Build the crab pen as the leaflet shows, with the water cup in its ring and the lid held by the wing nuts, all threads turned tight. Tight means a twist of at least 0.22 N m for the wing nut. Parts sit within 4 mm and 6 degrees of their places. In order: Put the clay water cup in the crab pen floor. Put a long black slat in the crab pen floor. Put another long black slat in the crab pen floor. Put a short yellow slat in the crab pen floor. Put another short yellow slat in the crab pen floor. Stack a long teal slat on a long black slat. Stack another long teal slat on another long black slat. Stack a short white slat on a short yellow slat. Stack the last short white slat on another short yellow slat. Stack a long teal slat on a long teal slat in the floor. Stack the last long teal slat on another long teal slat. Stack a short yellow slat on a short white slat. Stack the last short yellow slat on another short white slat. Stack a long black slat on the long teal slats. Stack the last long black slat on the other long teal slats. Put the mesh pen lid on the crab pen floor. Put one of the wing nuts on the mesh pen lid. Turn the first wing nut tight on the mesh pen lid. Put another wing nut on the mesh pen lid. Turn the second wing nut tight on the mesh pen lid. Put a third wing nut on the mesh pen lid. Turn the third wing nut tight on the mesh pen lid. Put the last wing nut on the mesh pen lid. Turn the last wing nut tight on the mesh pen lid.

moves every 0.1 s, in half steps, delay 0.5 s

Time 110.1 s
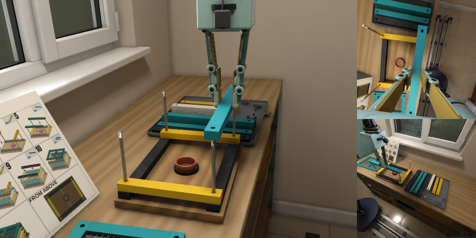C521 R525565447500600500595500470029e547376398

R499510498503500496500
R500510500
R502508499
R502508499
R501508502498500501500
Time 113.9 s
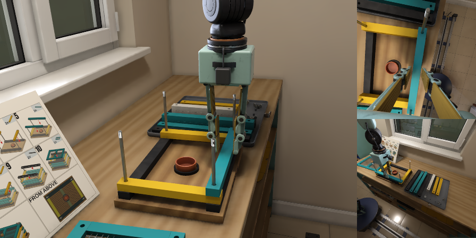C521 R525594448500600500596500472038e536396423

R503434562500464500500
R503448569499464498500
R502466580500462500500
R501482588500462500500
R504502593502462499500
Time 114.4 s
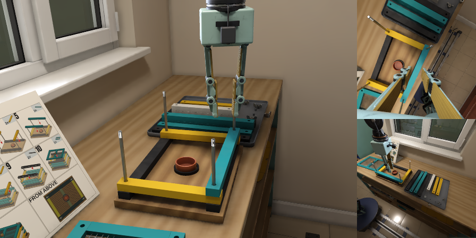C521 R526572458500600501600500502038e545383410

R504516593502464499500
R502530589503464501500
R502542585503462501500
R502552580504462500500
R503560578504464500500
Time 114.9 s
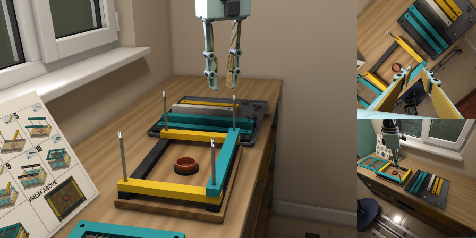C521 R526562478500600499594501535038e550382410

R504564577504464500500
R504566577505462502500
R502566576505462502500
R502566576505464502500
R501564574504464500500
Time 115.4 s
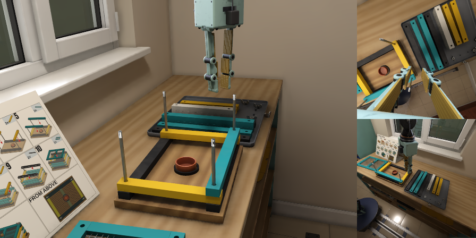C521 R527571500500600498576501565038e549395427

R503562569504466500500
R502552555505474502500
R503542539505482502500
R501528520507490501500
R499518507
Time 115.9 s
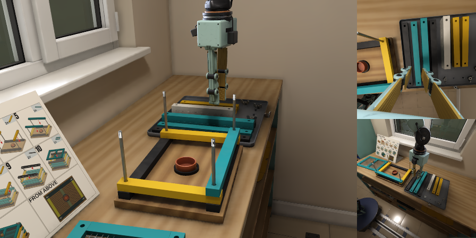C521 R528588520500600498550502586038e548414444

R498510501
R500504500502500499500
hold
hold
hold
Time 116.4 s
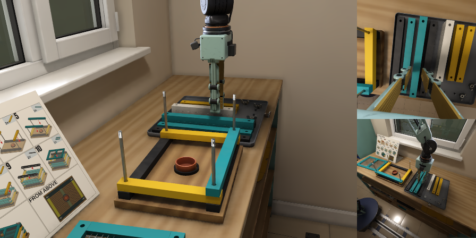C521 R528599531500600499534501594038e548427454

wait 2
R488504504
R475506509
R456510514
R447512519
R458522515
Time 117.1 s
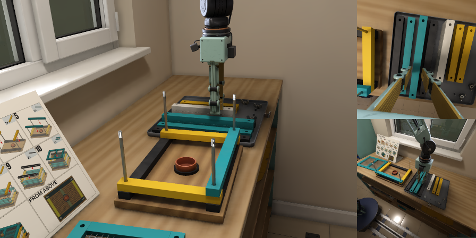C521 R528600531500600500534500594038e547428454

R475528509501500502500
R490526503
R498522501
R500516500
hold
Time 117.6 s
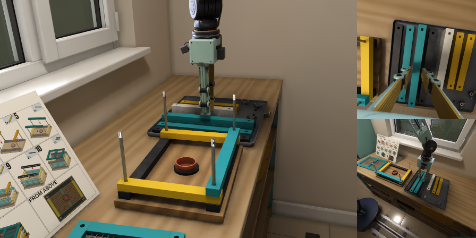C521 R519602534500600500534500594038e542432456

R500500500
hold
hold
R500500500500500500474
hold
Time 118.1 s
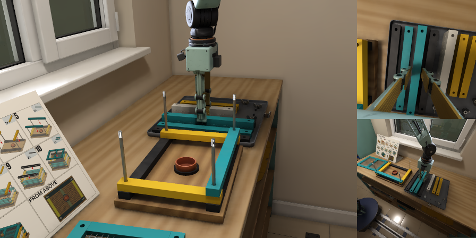C521 R517608535500600500534500594038e540437458

hold
hold
hold
hold
hold
hold
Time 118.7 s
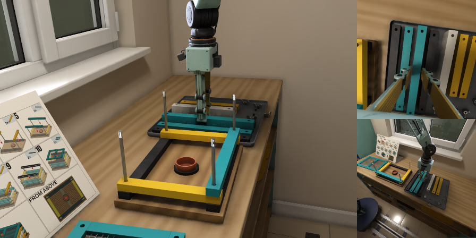C521 R517608535500600500534500594030e540437458

R500484500
R499466498500498500500
R493436488500490500500
R488418477499482498500
R481410465499472498500
R477414456497464499500
R473418453496460500500
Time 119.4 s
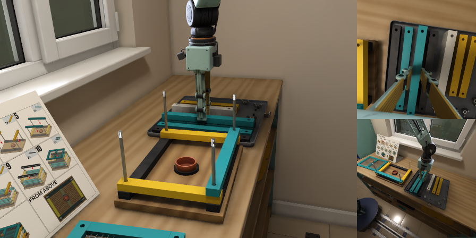C521 R517606535500600500534500594029e540436458

R473416453496460500500
R473418453497462499500
R472420451497462499500
R471422450497460499500
R471426450496460500500
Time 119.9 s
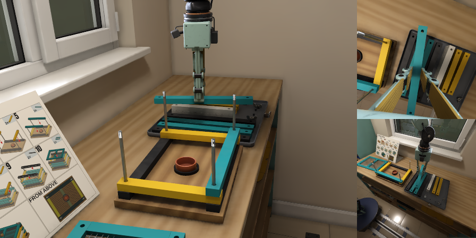C521 R512585527500600502511498599029e540420447

R468434444496460500500
R466442441497460499500
R464452436497460499500
R460462433497462499500
R456480426497462499500
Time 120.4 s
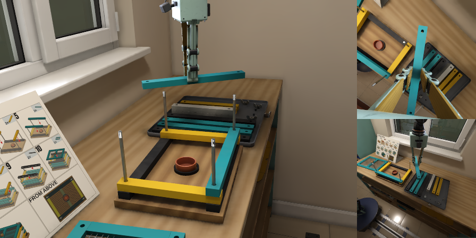C521 R505562513499600501471498596029e538400429

R454496418496460500500
R452504414496460500500
R452510414496462500500
R452514414498462501500
R452516414498462501500
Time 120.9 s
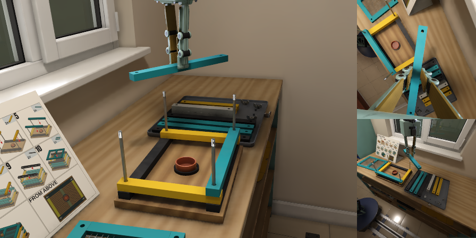C521 R496551498500600501442499582029e536391417

R453518416498462501500
R455520420496462500500
R463524434496468500500
R471526450496476502500
R482530471496488502500
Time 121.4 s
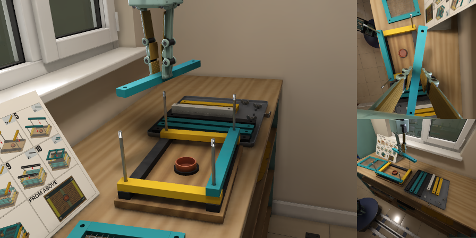C521 R484553475500600501417500555029e529385405

R494532489
R500526500
R501514502
R500504500501500502500
hold
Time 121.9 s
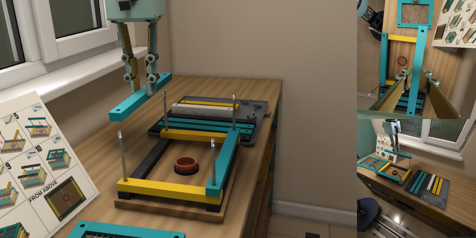C521 R474559458501600500405501530029e521384398

hold
hold
R500500500
hold
hold
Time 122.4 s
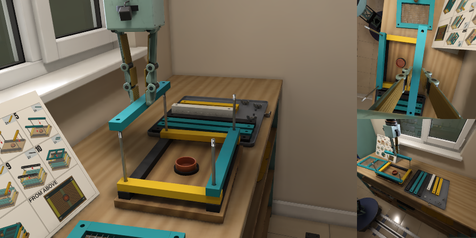C521 R473564457500600499404500529029e519387400

hold
R500502500
R498506501
R499510503502500499500
R499510503
R500510500
R502512499500500504500
R503512501499500507500
R504510503497500506500
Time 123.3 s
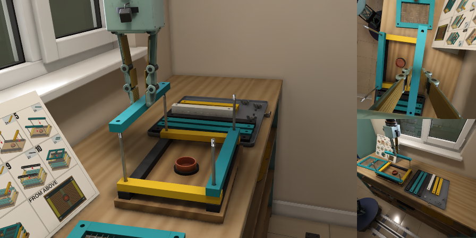C521 R473565457500600500404500529029e518387400

R501510502
R500510500
R502510499
R502508499
R500508500
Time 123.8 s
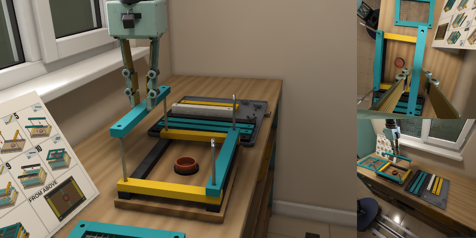C521 R474568458497600499404497529029e519388403

R497506499503500496500
R495506498503500494500
R495504498503500494500
hold
hold
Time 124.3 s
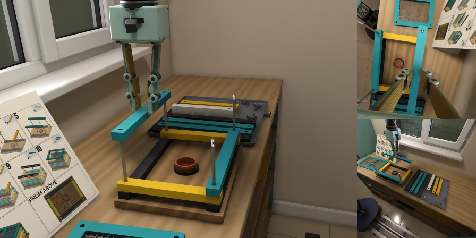C521 R474571458496600499404497529029e518390404

hold
R500510500
R500524500
R500550500
R500570500
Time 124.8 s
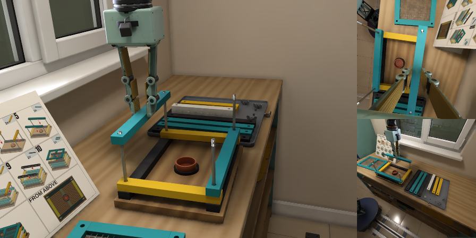C521 R473572457500600500404500529029e515391404

R498582501500500500500
R500582500
R500566500
R500546500
R500526500
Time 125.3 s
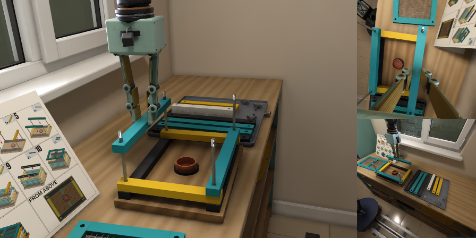C521 R473579457500600500404500529029e513394406

R500514500
R500506500
R500502500500500500510
R500500500500500500509
hold
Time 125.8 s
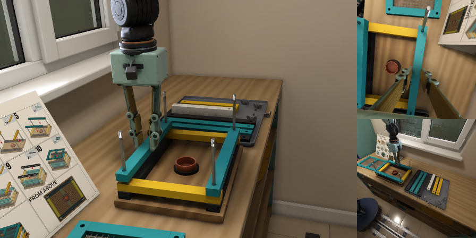C521 R473597457500600500404500529029e506406416

hold
hold
hold
hold
hold
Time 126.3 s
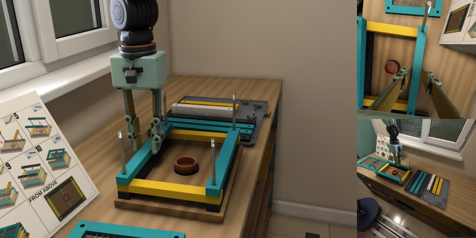C521 R473598457500600500404500529038e505407417

R500486500
R502466504500502500500
R509440520500512500500
R518424538500524500500
R522412554498532501500
R526410561497536499500
R529414568499540498500
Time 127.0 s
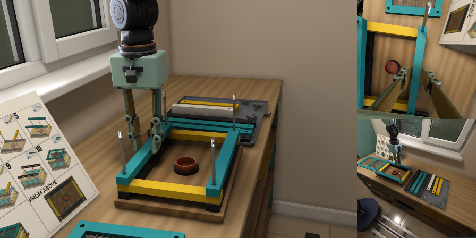C521 R473596458500600500404500529038e506405415

R531422572499540498500
R533436580499540498500
R536454590501540497500
R541476598502540499500
R544492604502540499500
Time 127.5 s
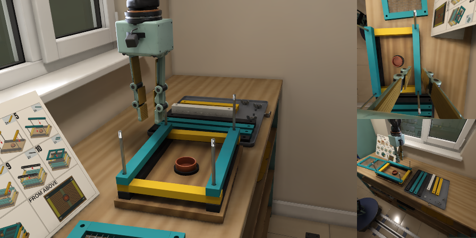C521 R478577468499600500413499549038e517396412

R545506607502540499500
R545518605502538499500
R544530604504538498500
R543544602504540498500
R540554597504540498500
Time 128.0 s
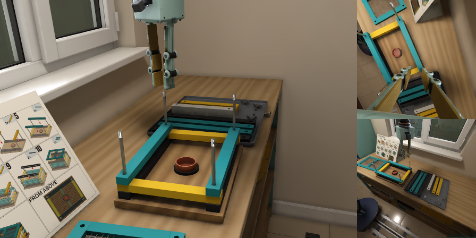C521 R487562489500600499436500577038e528394417

R540560592504538500500
R540564592506538499500
R538568593506538499500
R537566591504538500500
R539566590504540500500
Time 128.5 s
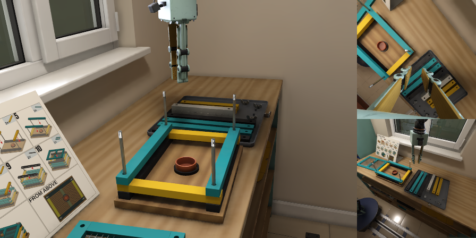C521 R498567517500600498468502595038e533408434

R539564590506538499500
R536564585506536499500
R529554571504530500500
R521544552504522500500
R511532528506512499500
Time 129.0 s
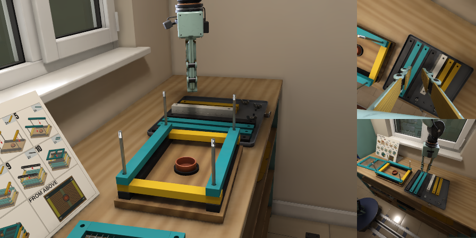C521 R508583541500600497503503600038e538428452

R504524512
R499512503
R500506500503500501500
hold
hold
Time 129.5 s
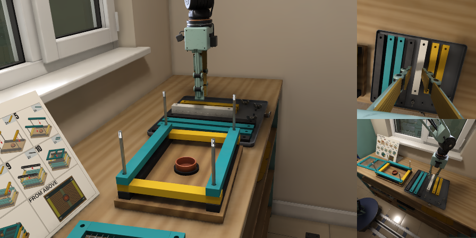C521 R517597560500600497532503595038e542450465

hold
hold
hold
R500510500
R500520500
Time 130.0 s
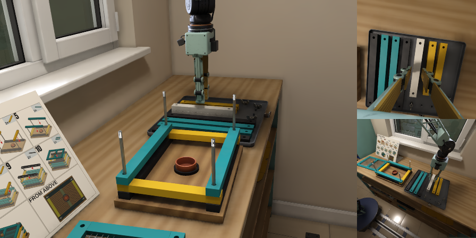C521 R517600562500600500534500594038e542452466

R500528500
R500530500
R500526500
R498522501
R500510500
R500504500
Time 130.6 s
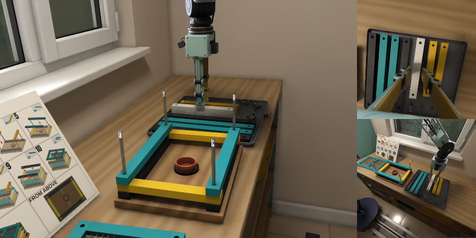C521 R517603562500600499534500594038e542454467

hold
R500500500500500500474
hold
hold
hold
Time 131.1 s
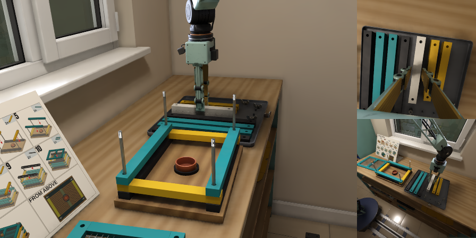C521 R517608562500600500534500594038e542456468

hold
hold
hold
hold
R500486500
R499470498
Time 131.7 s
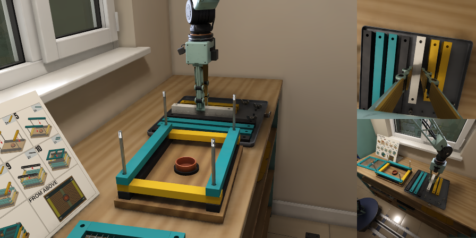C521 R517608562500600500534500594029e542457468

R497452481
R493444461
R487438437
R482436419499498498500
R482436410
R481436408
R483436412
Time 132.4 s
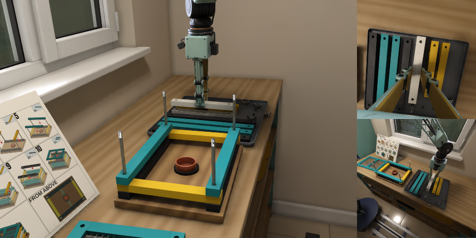C521 R517601559500600500534500594029e542452466

R483438412493498499500
R482436410
R482436410
R480438411
R480440411
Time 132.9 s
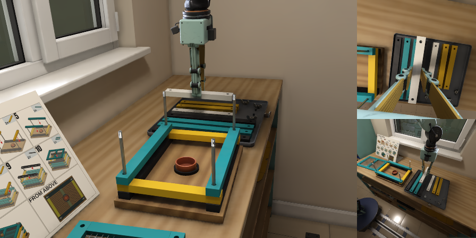C521 R512585538500600503533497594029e540426451

R481442408
R482446406496498500500
R480454402
R479460400
R477468397
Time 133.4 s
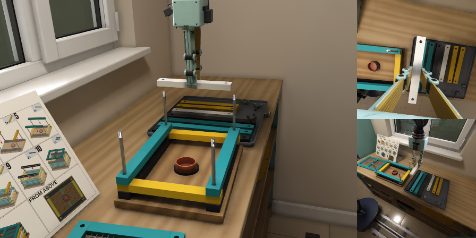C521 R507567512500600502532498595029e538401430

R478476394495498498500
R480486393
R477492392
R477500392494498501500
R477506392
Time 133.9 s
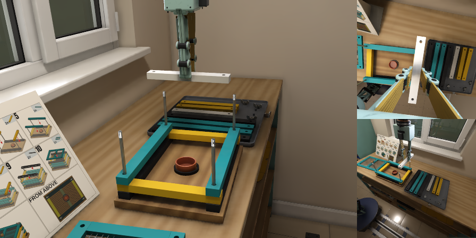C521 R503556489500600503532498595029e538388414

R477510392
R479510391
R477508392
R477510392496498500500
R477510397
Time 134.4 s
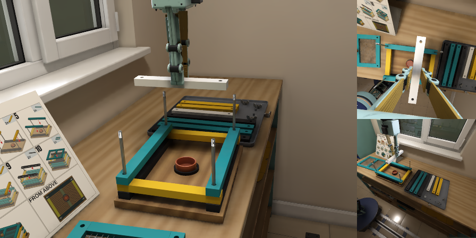C521 R497553460500600502530498595029e536378396

R479510405
R484516423
R489526445
R492530472
R495530491
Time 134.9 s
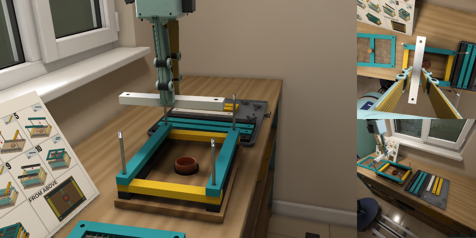C521 R491556432500600502529498596029e532372382

R499522498
R500512500
R500504500
hold
hold
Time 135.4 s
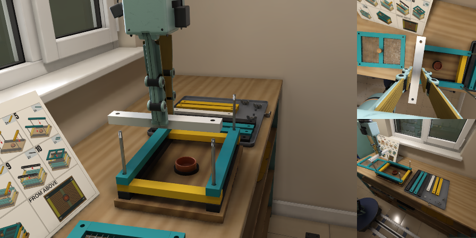C521 R488562416500600500529500596029e525373378

hold
R500500500
hold
hold
R500502500
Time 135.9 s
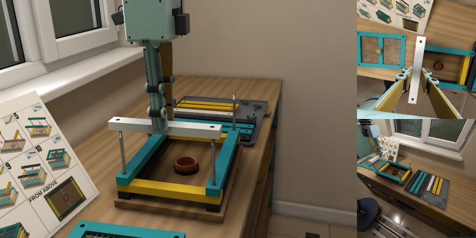C521 R488564417500600500529500596029e524374379

R502506499
R503510501
R503512501
R500512500
R501510497505500502500
R503510496508500502500
R501510497507500505500
